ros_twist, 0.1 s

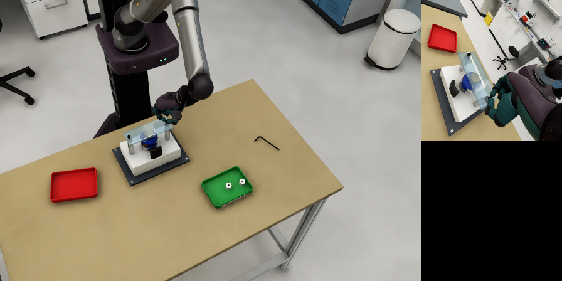R 503 -27 156, 1 0 -100, -77 -64 -1, 0, tips 18 36 106, 19 55 108, 7 44 69, -10 41 61, -21 39 55. Base. Camera 1347 -326 1255, -52 29 -80, 43 90 5

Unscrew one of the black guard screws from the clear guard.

twist: {linear: {x: -0.001, y: -0.013, z: 0.000}, angular: {x: 0.02, y: -0.01, z: 2.15}}
gripper: {position: 0.000}
thumb: {thumb_x: 0.000, thumb_y: 0.000, thumb_z: 0.000}
index: {index_x: 0.000, index_y: 0.000, index_z: 0.000}
middle: {middle_x: 0.000, middle_y: 0.000, middle_z: 0.000}
ring: {ring_x: 0.000, ring_y: 0.005, ring_z: -0.009}
little: {little_x: 0.000, little_y: 0.000, little_z: 0.000}
cmd_vel: {linear: {x: 0.000, y: 0.000}, angular: {z: 0.00}}
